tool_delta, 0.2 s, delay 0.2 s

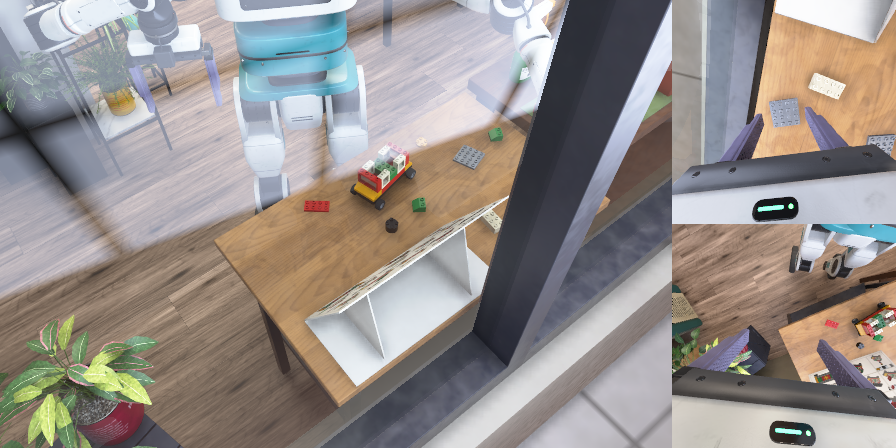R -355 843 945, 0 100 0, 100 0 9, 128. L 419 1152 867, 0 100 0, -86 0 51, 78. Base. Camera 1215, -4 81 59, 100 5 0

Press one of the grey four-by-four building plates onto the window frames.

R500500500 L501500550 B500500500
